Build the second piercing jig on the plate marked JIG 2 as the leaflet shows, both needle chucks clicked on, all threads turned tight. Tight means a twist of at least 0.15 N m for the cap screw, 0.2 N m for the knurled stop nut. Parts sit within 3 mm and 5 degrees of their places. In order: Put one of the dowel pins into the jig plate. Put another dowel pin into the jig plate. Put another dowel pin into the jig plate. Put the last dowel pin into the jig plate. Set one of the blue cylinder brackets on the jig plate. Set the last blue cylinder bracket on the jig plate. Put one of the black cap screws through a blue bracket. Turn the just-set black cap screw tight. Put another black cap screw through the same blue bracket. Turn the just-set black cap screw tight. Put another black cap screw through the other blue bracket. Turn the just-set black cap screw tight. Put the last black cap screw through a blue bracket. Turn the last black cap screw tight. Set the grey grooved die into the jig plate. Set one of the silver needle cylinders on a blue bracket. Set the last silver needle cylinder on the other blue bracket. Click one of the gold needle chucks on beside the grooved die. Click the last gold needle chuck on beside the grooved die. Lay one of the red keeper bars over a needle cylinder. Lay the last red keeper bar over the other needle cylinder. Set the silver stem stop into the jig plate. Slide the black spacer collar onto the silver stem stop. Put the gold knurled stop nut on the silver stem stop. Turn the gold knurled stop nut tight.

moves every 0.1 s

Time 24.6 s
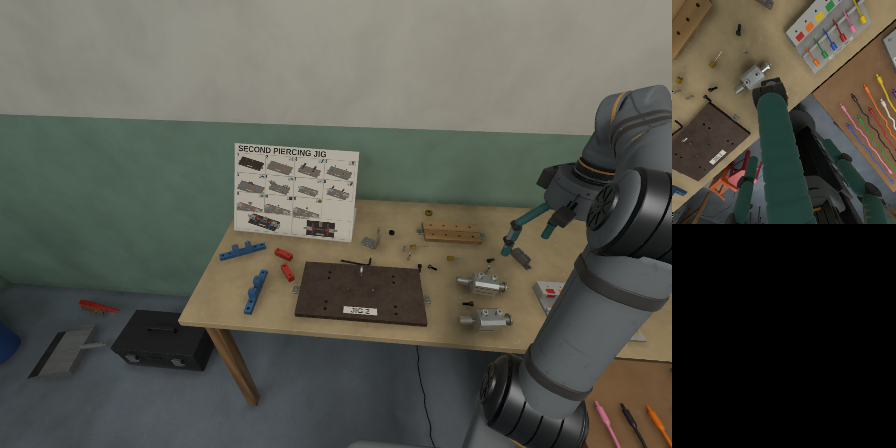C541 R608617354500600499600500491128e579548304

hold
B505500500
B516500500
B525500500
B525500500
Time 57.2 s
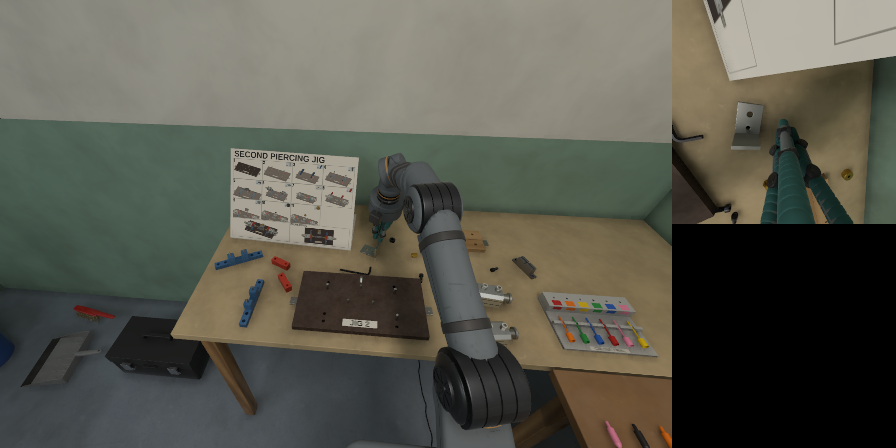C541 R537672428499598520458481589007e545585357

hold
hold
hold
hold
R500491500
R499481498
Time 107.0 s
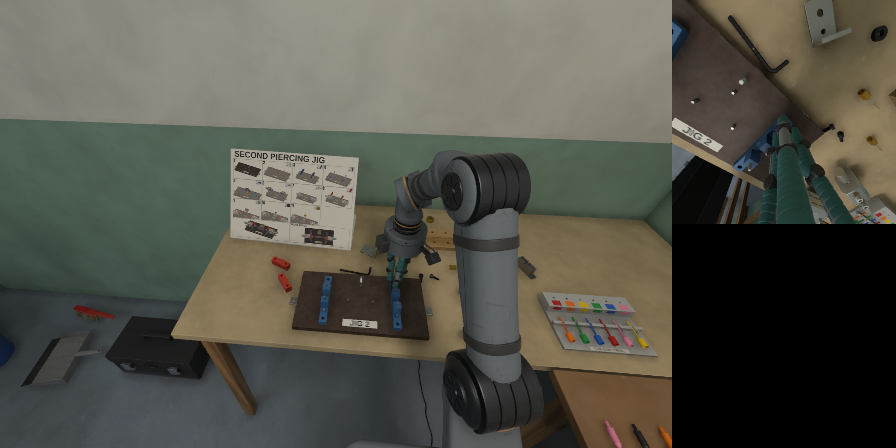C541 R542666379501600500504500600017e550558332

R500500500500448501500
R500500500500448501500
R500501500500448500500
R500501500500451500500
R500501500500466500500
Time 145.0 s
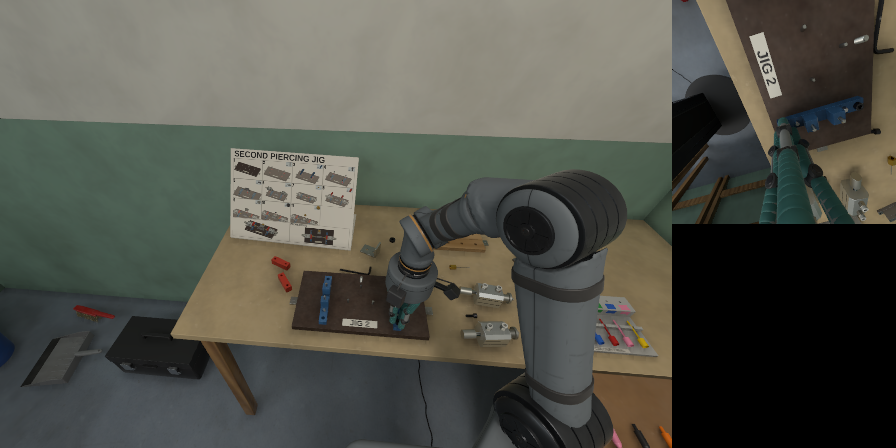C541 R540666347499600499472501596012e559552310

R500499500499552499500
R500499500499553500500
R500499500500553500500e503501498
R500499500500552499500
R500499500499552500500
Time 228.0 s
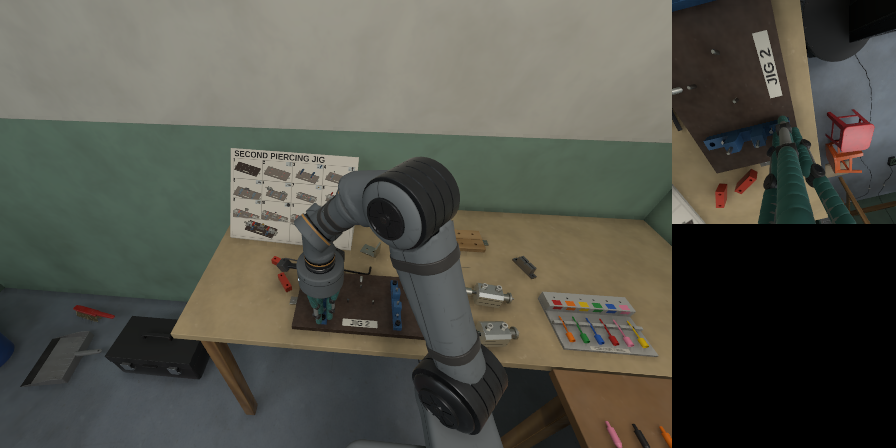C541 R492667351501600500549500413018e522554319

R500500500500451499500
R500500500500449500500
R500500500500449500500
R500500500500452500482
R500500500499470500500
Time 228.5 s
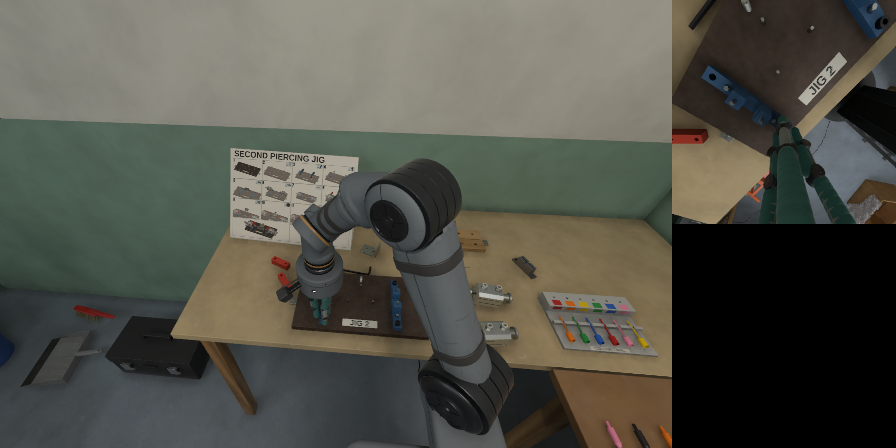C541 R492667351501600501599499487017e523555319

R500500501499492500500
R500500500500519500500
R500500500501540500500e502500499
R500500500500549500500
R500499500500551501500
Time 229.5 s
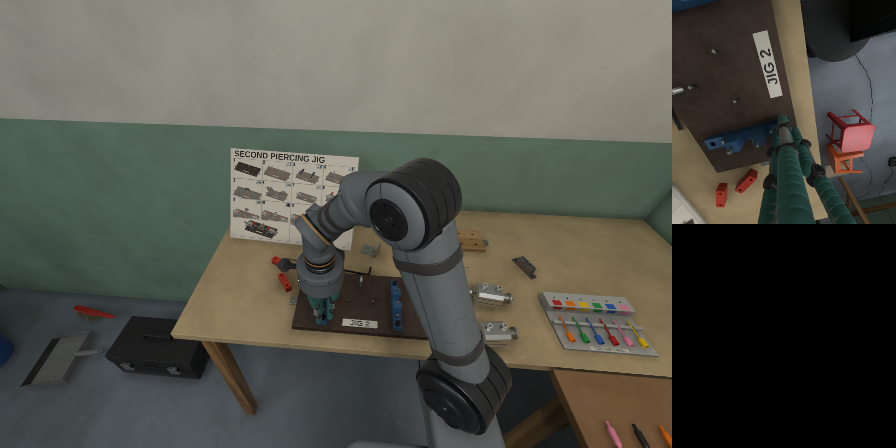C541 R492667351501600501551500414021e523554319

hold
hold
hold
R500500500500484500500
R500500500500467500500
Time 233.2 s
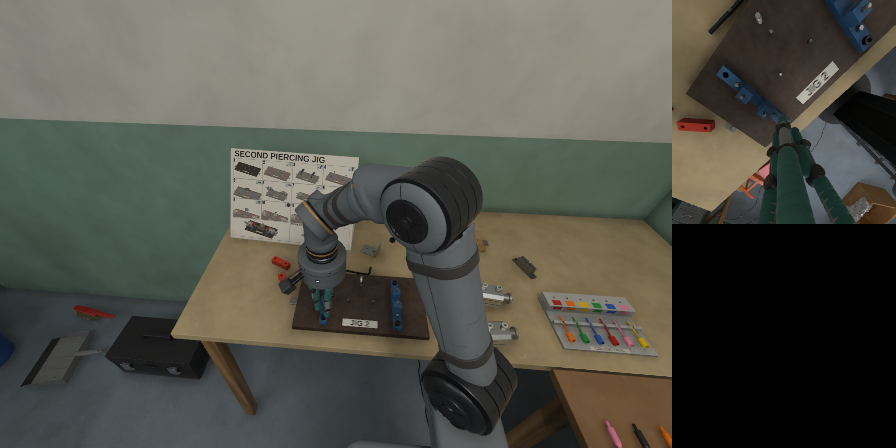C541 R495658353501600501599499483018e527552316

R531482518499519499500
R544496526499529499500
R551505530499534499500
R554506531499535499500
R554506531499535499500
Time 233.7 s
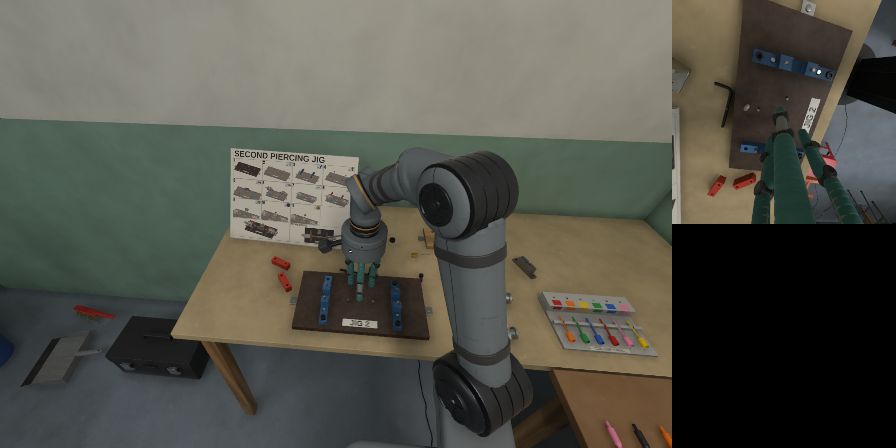C541 R520657367502600498574497432050e539552321

R553506531499535499500
R553506531499535499500
R553506531500534499500
R554506531500534499500
R553506531500534500500
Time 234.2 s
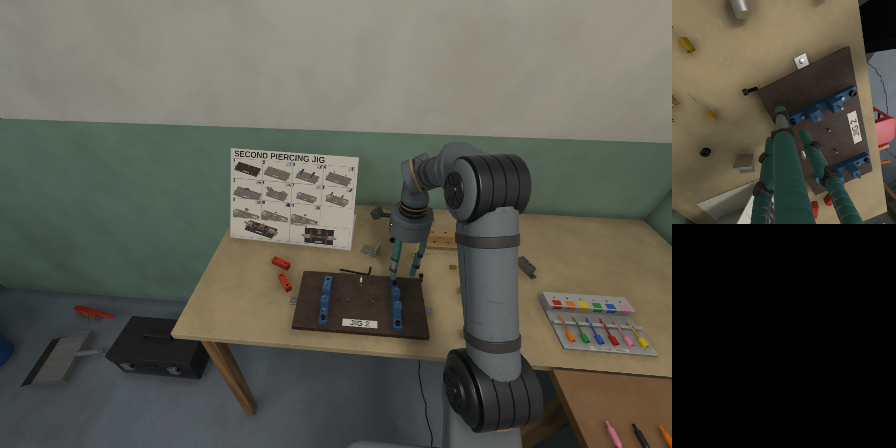C541 R549660384500600495516495401050e552559334

R549506529500532500500
R543507526500529499500
R529513518500519499500
R515517509500509499500
R505514504501503499500
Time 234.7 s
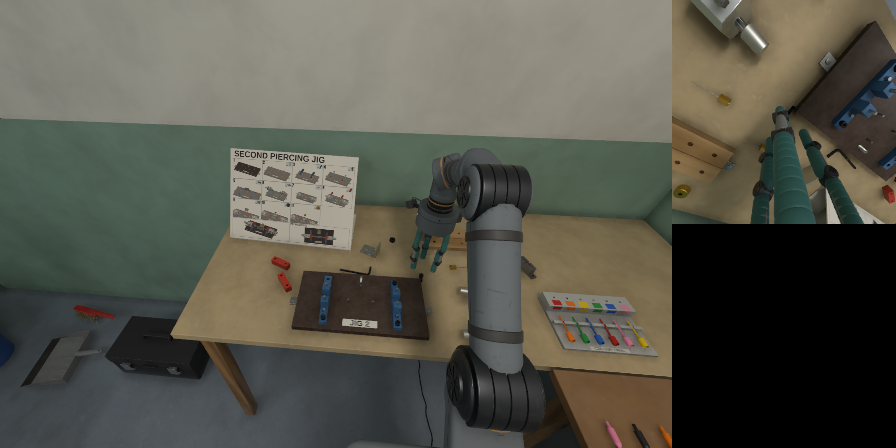C541 R566667393498600493478493403050e562568344

R500508501
hold
hold
hold
hold
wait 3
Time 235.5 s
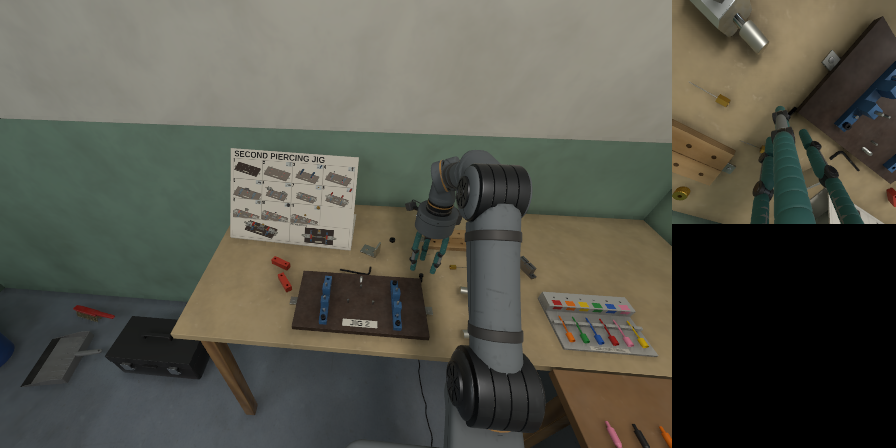C541 R565668394499600494478494403050e562569345

R501506499500499500482
R501512498500498500500
R501515498500498500500
R500515498
R500510499
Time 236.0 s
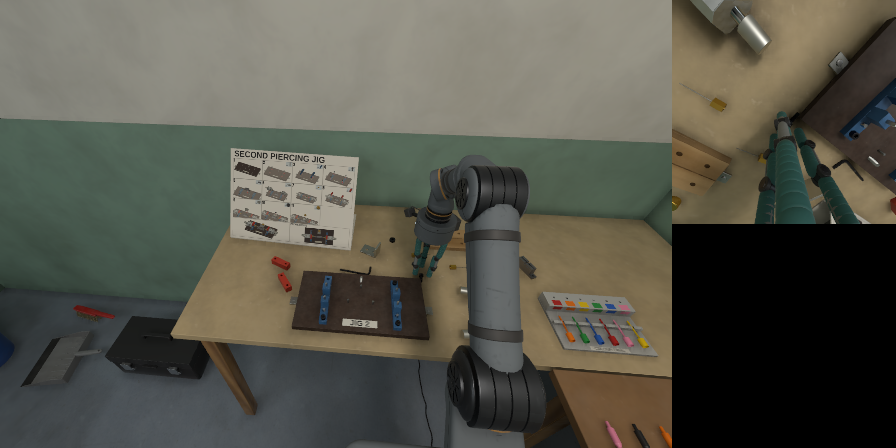C541 R566674393499600494481494402032e562570346

R500505500500500500468
hold
hold
R500500500
hold
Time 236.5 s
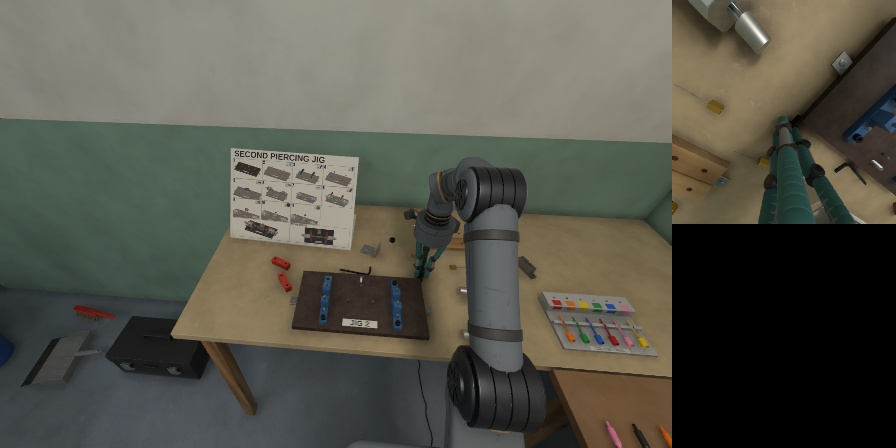C541 R566675393499600494481494402017e562571347

hold
hold
hold
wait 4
R500498500
R500491500
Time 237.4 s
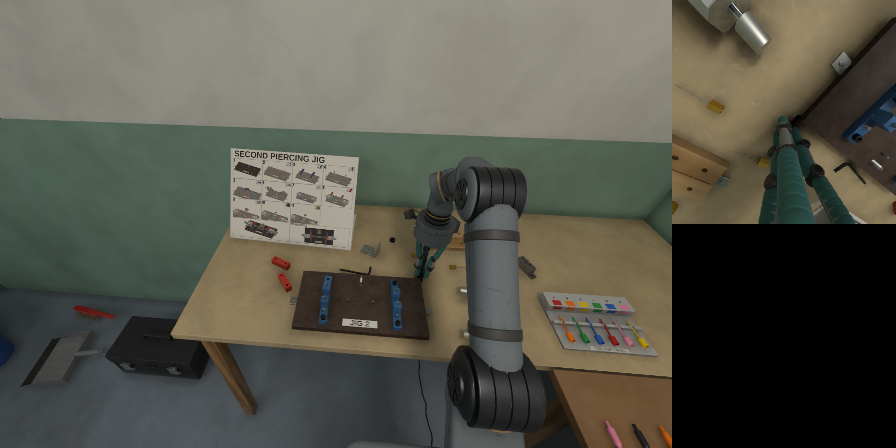C541 R566674393499600494481494402016e562571346

R499482500
R495472499501499500500
R490468498502497500500
R484476498507488501500
R481487499513478502500
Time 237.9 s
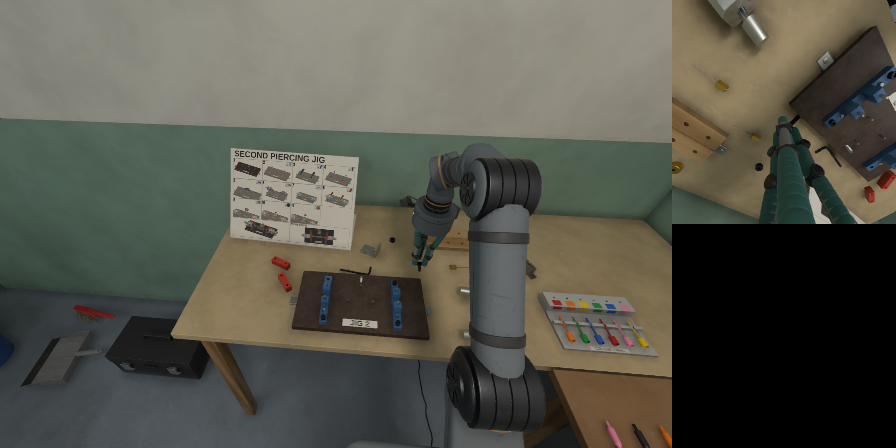C541 R561661393498600503494503400016e560563339

R477494499517473502500
R472497499518472503500e503482468
R469499499518472503500e507488472
R470499498518472504500
R471499498516474508500
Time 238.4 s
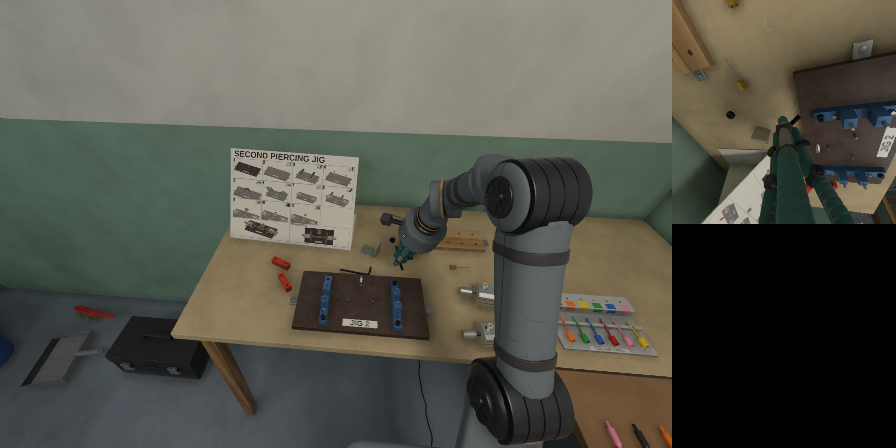C541 R546660392487595530539533414016e561554323

R471498497513474512500
R471498497511474514500
R470497498511473515500
R467497498512472515500
R466497497513472516500
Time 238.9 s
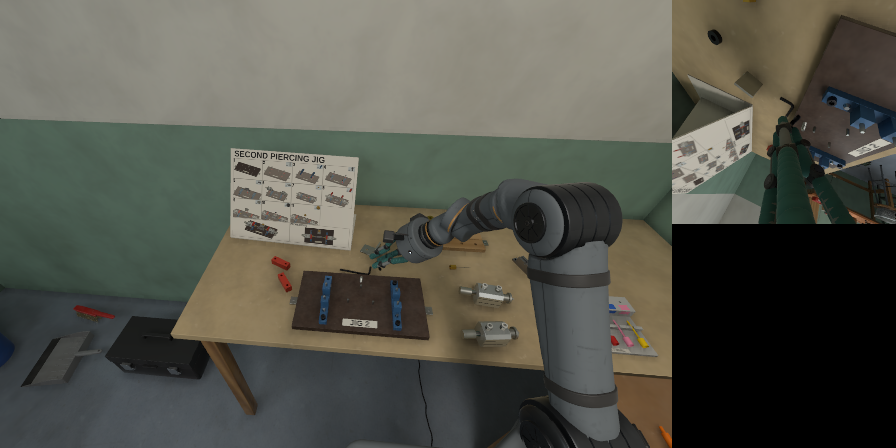C541 R528660390447578532564562455016e572562321

R467497497512472517500
R468496496509472518500
R467497495505471519500
R467498495502471520500
R468498494500472520500
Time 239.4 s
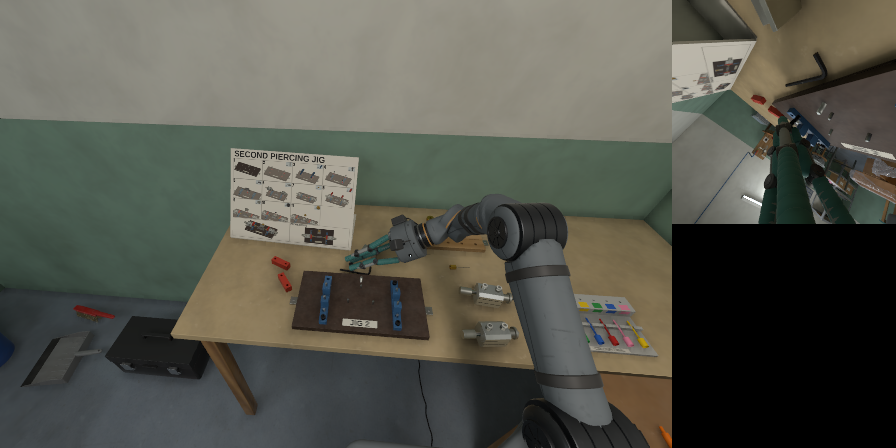C541 R510658387414552502552585495016e576581336

R469498493499472520500
R471498493499473519500
R474499493499475517500
R480503494499482513500
R487507496499488509500
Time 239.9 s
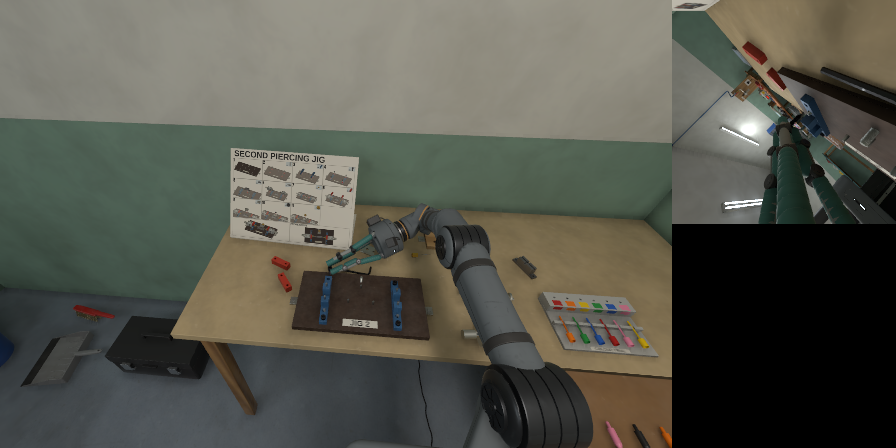C541 R497658383411526462524597510016e566611357

R494508498499494505500
R497507500499498502500
hold
R500501500
hold
hold
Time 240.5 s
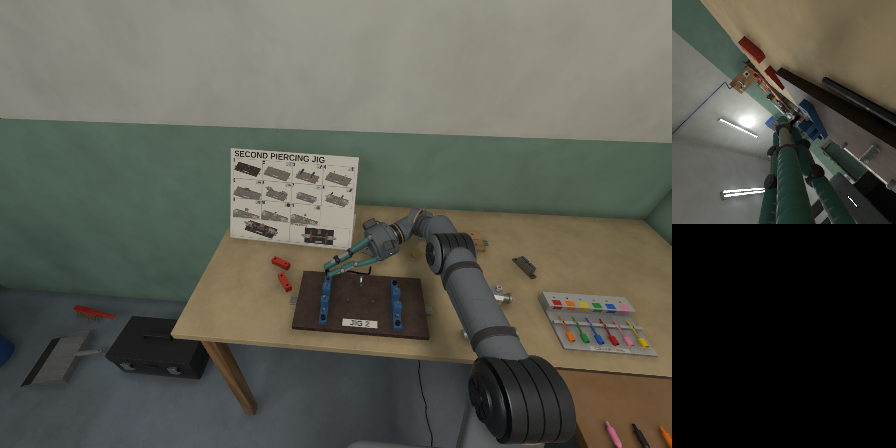C541 R496661383412523459520597510016e563619360

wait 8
R501502500
R502505501499500500500
R501505501
R500504500
R500503500
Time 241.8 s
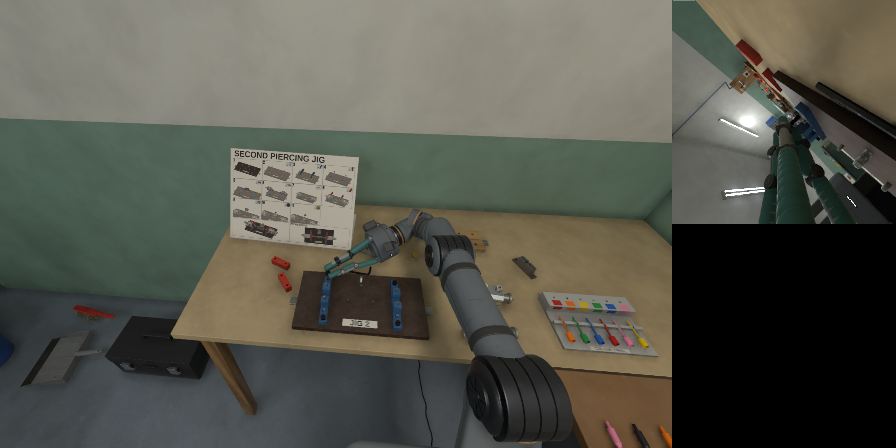C541 R496663383412522459520598509016e563622360

R500503500
R500503500
R500503500
R500504500
R500505500
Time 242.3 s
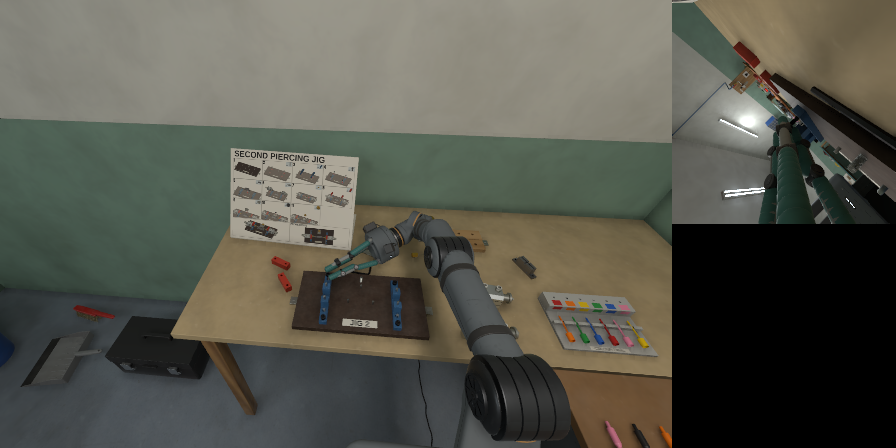C541 R496664383412522459520597509016e563623360

R500505500
R500505500
R500506500
R500506500
R500506501
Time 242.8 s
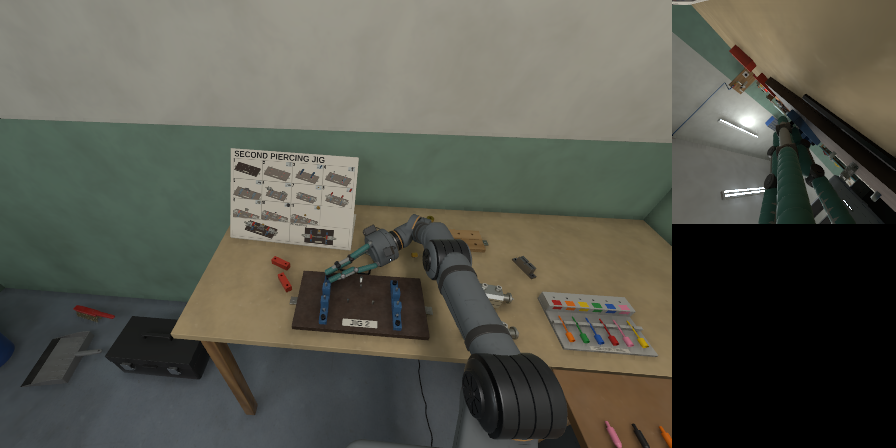C541 R496667383411522459520598509016e562626361

R500500500500500500500
R500500500500500499500
hold
hold
hold
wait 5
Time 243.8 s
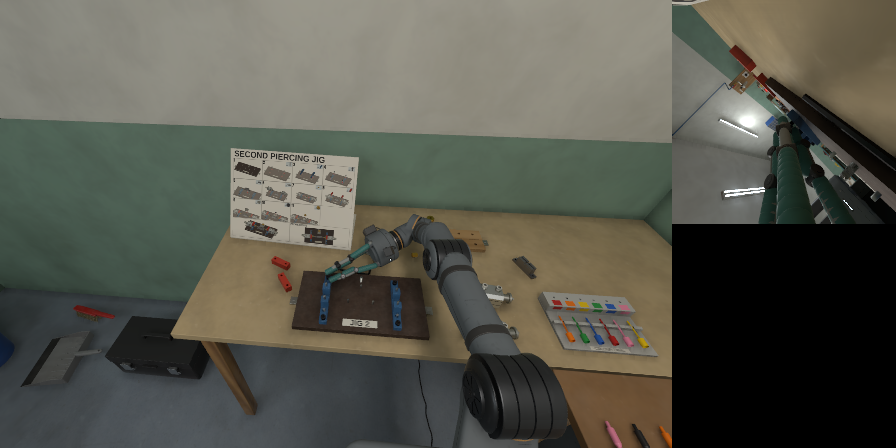C541 R497667383412522459520598509016e563625361

hold
hold
R500500501500500500510
R500500501500500500509
hold
hold
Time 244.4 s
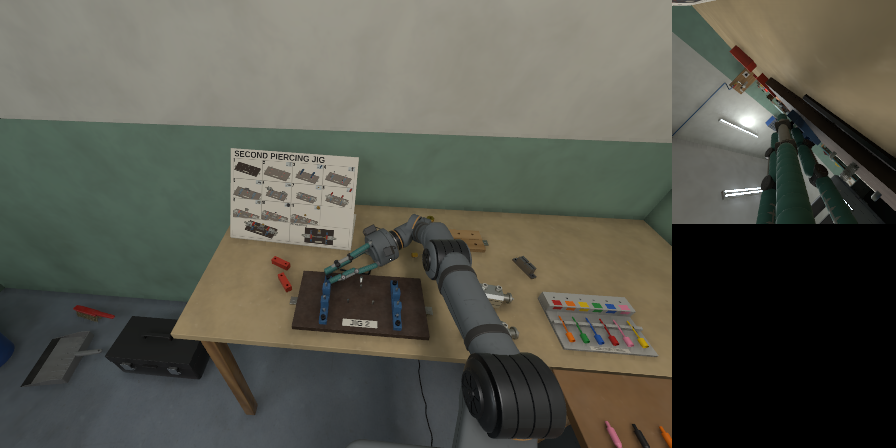C541 R497667384412522459520598509025e563625361

hold
R500493500
R500483499500500499492
R499481499504496494500
R499486498508491487500
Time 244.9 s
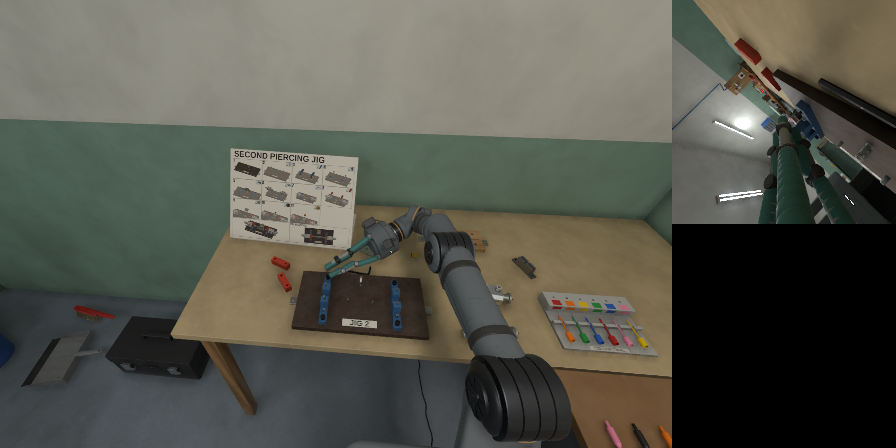C541 R496661383415529456526596514017e562619361

R497493496512486480500
R497498496515483475500
R497499497518483475500
R498500497520483476500
R499500497522482477500
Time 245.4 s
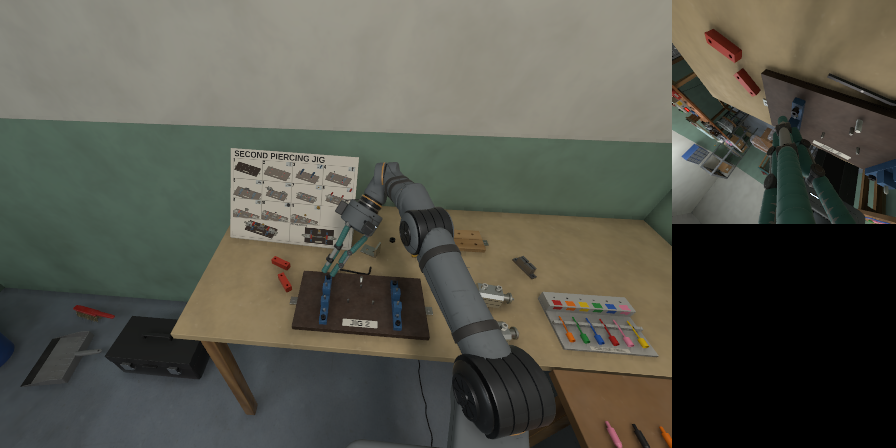C541 R496659382453575454552566553017e546602360

R499499499522482478500
R499499500524483480500e472476475
R499498500526483483500
R500497500526483485500
R499498501524484486500
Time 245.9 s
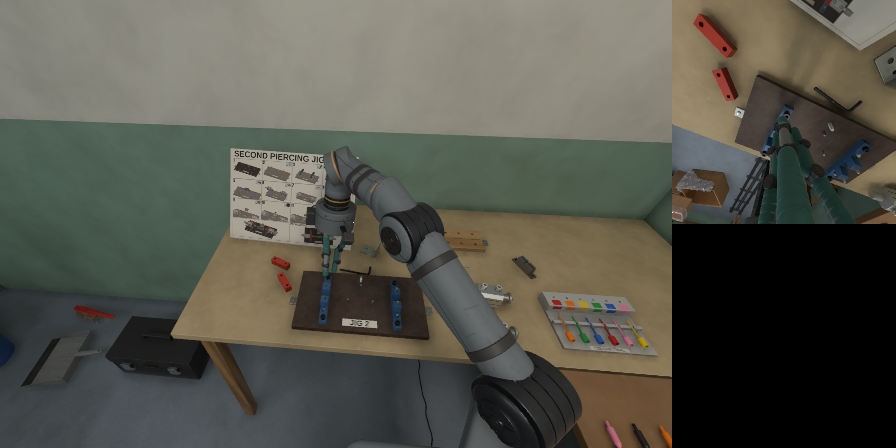C541 R495658382490598483545520587017e533589344

R497505501518488490500
R497513500509493495500
R500515500503498498500
R500510500
R499505499
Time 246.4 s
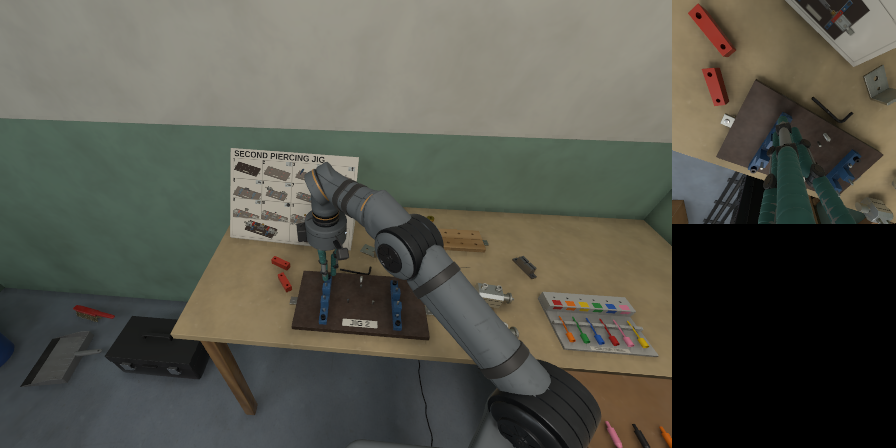C541 R495663382501600500536499593017e530589335

hold
hold
hold
hold
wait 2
R501501500500481500500
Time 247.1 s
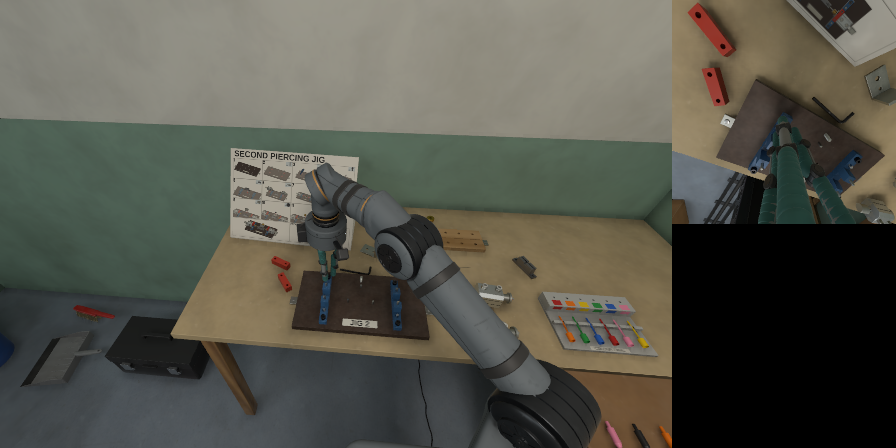C541 R495664383501600500536499593017e530589336

R501502501500462500500e502499499
R501503501500456500500
R501503501500456500500
R500503501500456500500
R500503501500456500500
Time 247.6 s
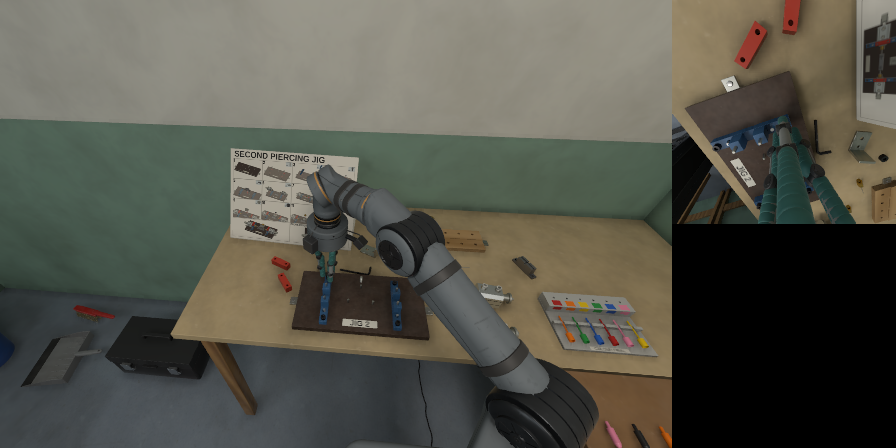C541 R495665383500600500459500591017e531587336

R500502500500456500500e500498500
R500502500500456500500
R500502500500456500500
R500502500500459500500
R500501500501474500500
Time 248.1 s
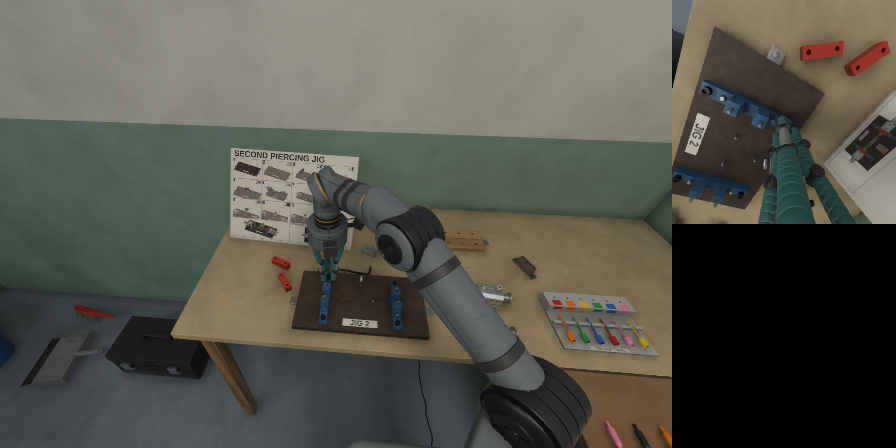C541 R495666383500600499405500532017e530585337

hold
hold
hold
R500500500499522500483e500507502
R500500500499545500500
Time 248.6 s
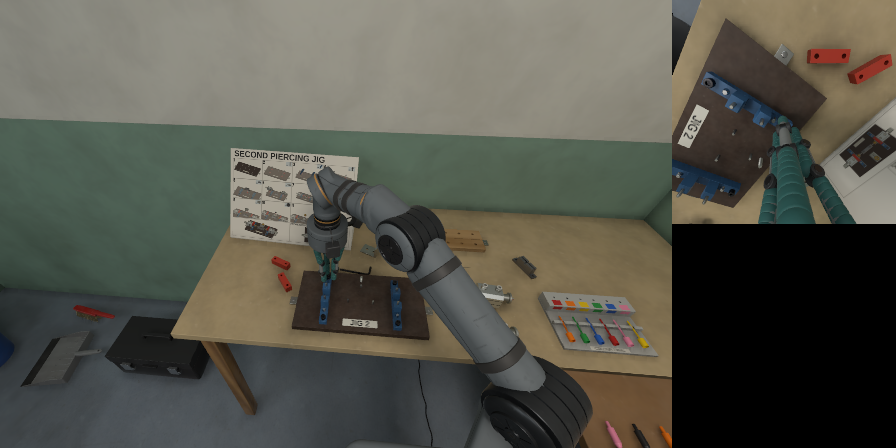C541 R495667383500600500407500537015e531586336

R501501500500552500500
R500501500500552500500
R500501500499553500500
R500501500499553500500e501509500
R500500500500553500500
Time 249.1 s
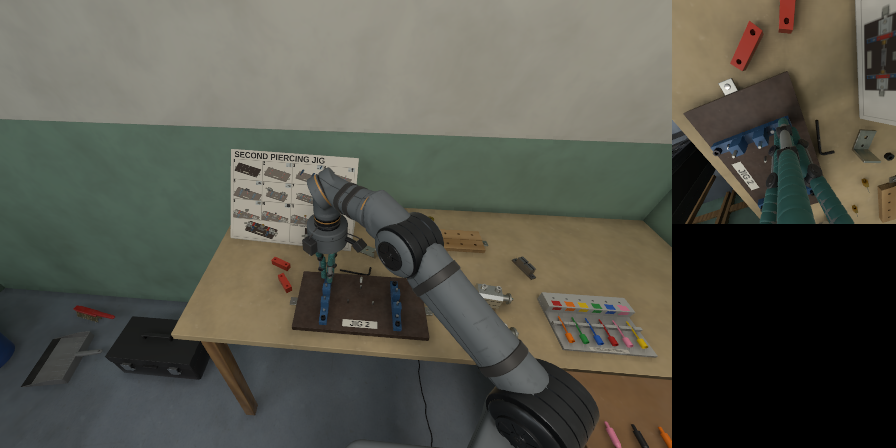C541 R495667383500600500481500598010e531589336

R500500500500552500500
R500500500500552501500e501510501
R500500500500552501500
R500500500500553501500
R500500500499553501500
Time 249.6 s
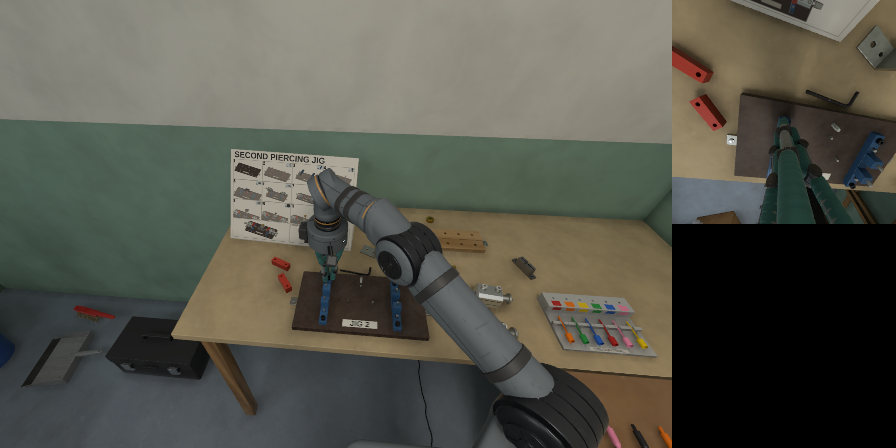C541 R495667383500600500565500576010e531594336

R500500500499552500500e500510501
R500500500500552500500
R500500500500552500500
R500500500500552501500
R500500500500553501500
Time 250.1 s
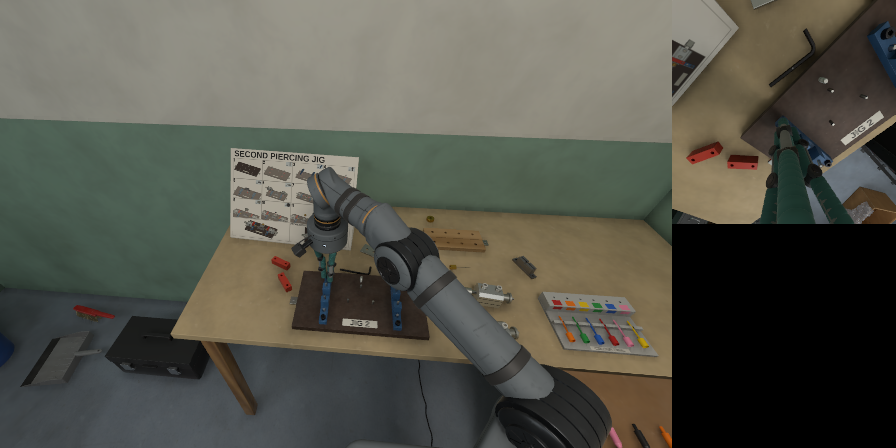C541 R495667383500600500597500477010e531598336

R500500500500553500500e499513501
R500500500500552500500
R500500500500552500500
R500500500500553500500e499504500
R500500500500553500500e500498499
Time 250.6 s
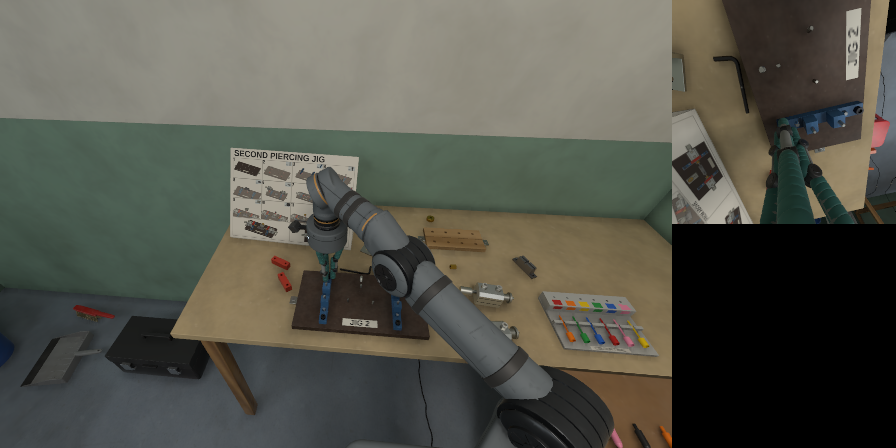C541 R495666383501600501533501406010e530603337

R500500500500552501500
R500500500500552501500e500500500
R500500500499552500500
R500500500499553500500e499500502
R500500500500553500500
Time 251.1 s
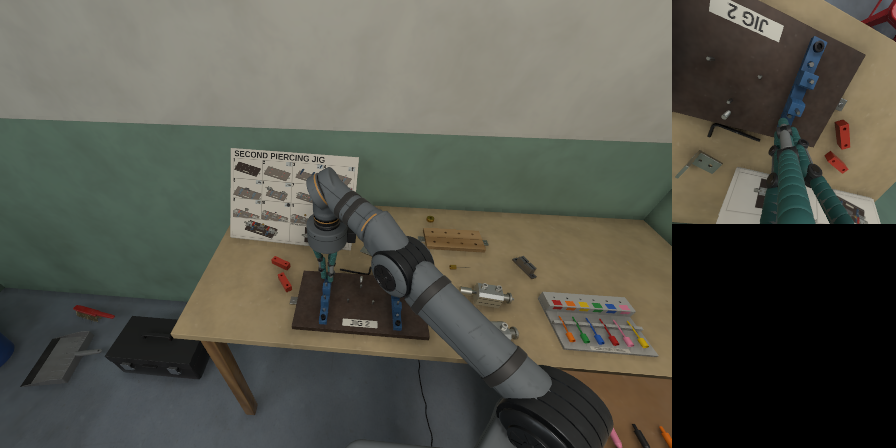C541 R495667383501600500438501421010e530603337

R500500500500549500500e499501500
R500500500500531500500
R500500500500512500510e500497500
R500500500500504500507
R500500500500499500500
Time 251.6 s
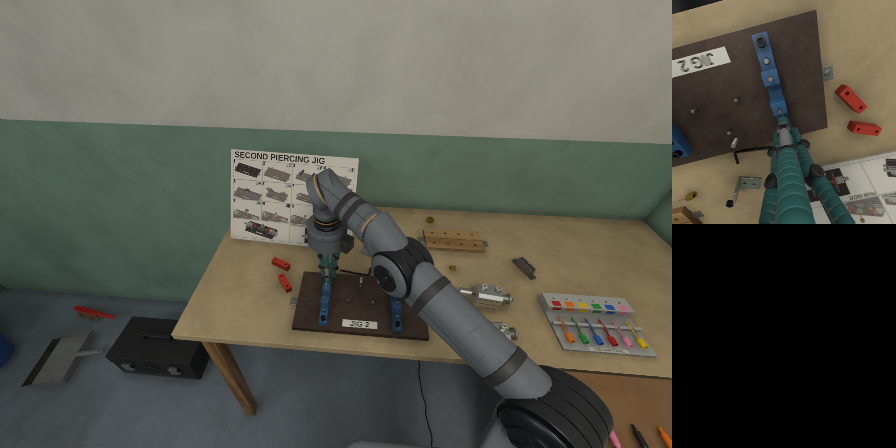C541 R495668383501600501408501460017e530604337

R500500500500479500500
R500498500500458500500
R500498500500449500500
R500499500500448500500
R500500500500448500500
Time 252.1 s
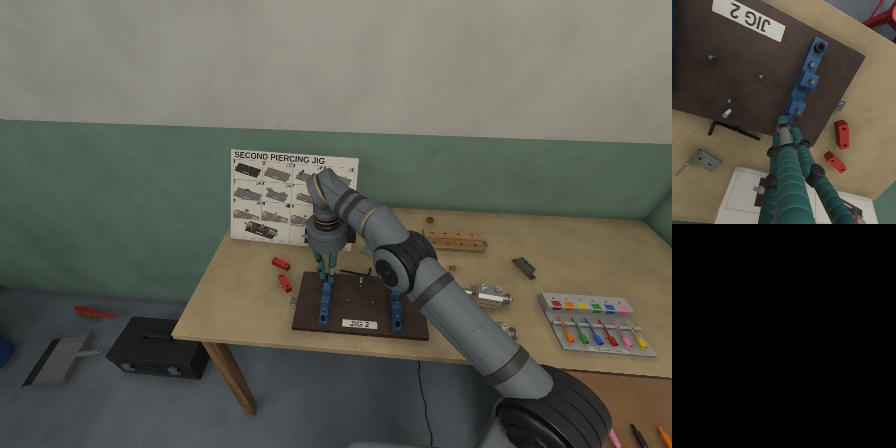C541 R495667383501600500457501410017e531599336

R500500500501448500500
R500500500501448500500
R500500500500448500500e501493499
R500500500500449500500
R500500501500448500500
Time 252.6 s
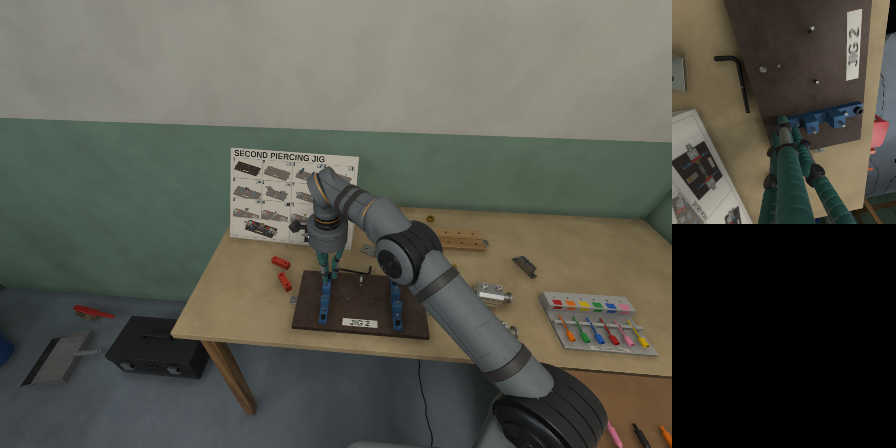C541 R495666383500600501543501410017e531592336

R500499500500448500500
R500500500500448500500e500494501
R500500500501448500500
R500499500501448500500
R500500500500448500500
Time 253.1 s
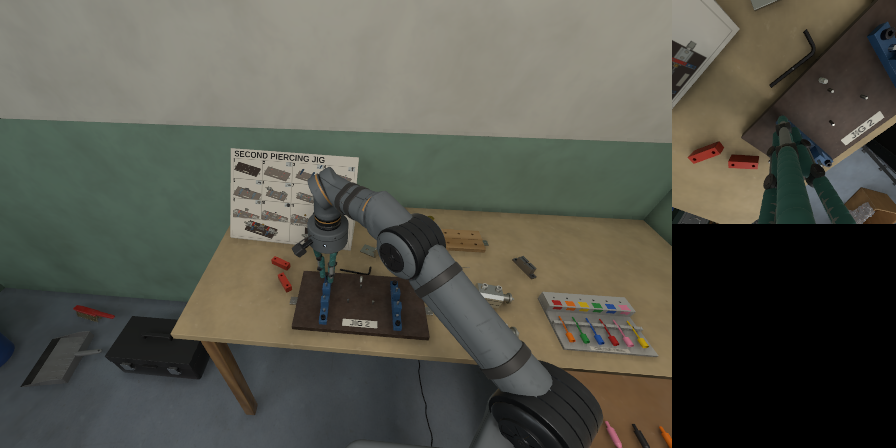C541 R495666383500600501600500497017e531588336

R500500500500448500500e500495501
R500500500500448500500
R501500500500448499500
R500500500501448499500
R500500500500448500500e500495500
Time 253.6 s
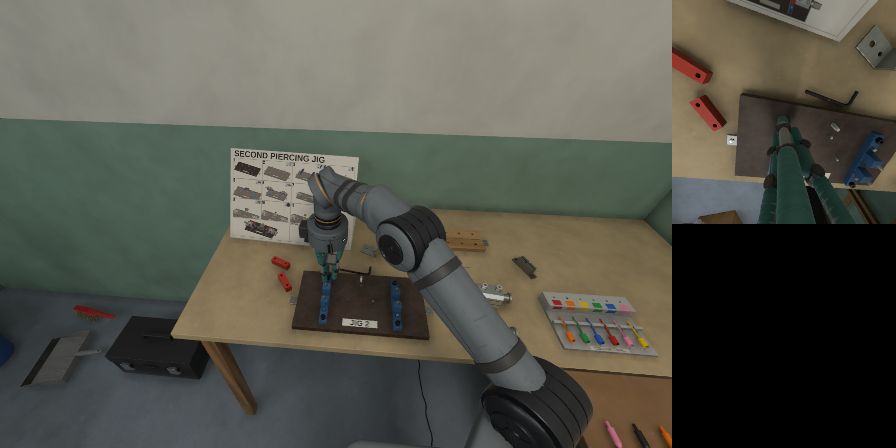C541 R495666383500600500557500582017e531585336

R500500500500449500500
R500500500500449500500
R500500500500448499500
R500500500501448499500e498499500
R500500500501448500500
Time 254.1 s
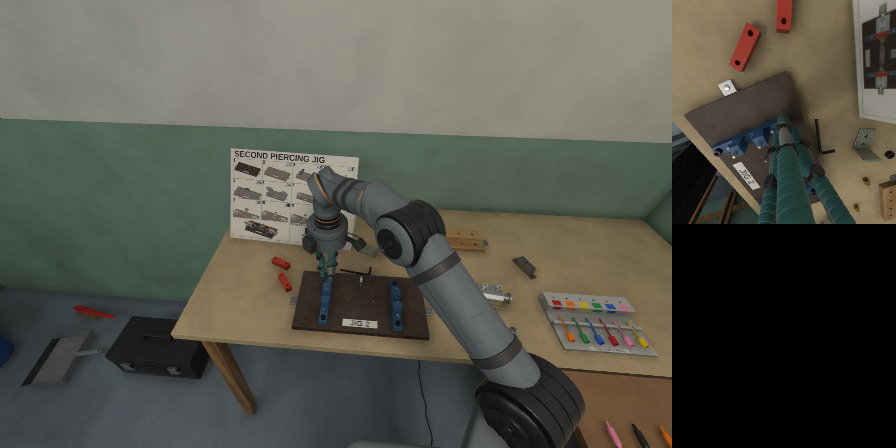C541 R495667383501600500463500593017e530583336

R500500500500448500500
R500501500500448500500
R500502500500451499500
R500500500500466500500
R500500500500483500483
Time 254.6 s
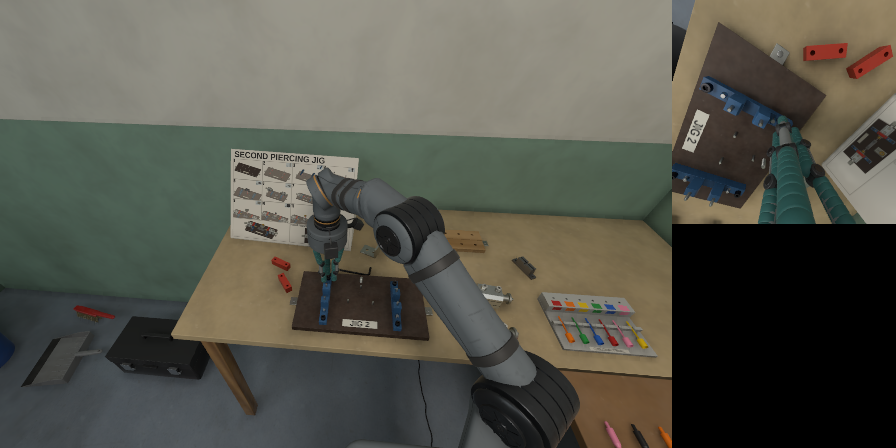C541 R495667383501600500405501531017e529581337

R500500500500493500500
R500500500500497500500
hold
hold
hold
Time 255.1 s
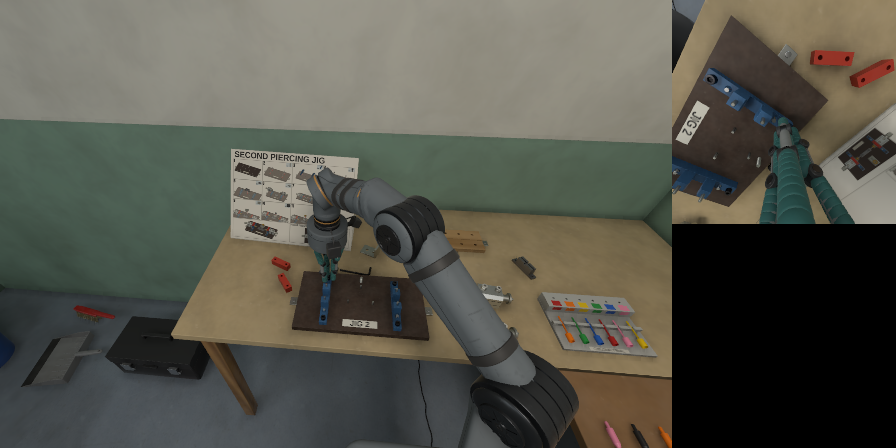C541 R495667383501600500403501524012e529581337

hold
R500500500501522500500e501504498
R500500500500544500500
R500500501500552500500
R500500500500553499500
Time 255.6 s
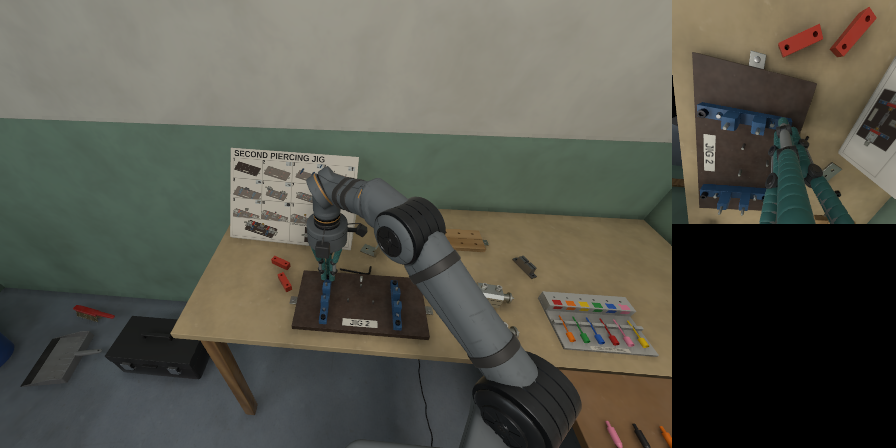C541 R495666383501600500422501562012e530581337

R500499500500552500500e501507500
R501499500500552500500
R501499500500553500500
R501499500500553500500
R501499500500552500500
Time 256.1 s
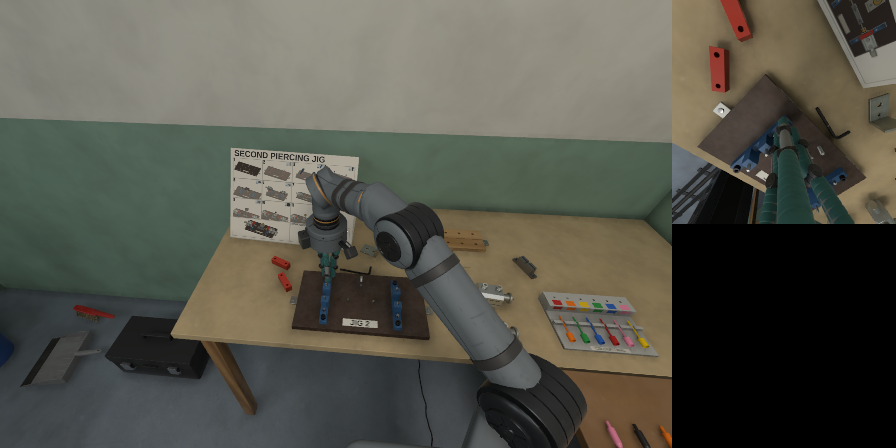C541 R495667383501600500520500598012e530584337

R501499500500552500500e501509501
R500499500500553500500
R501499500500553500500
R500499500500552500500
R500499500500552500500
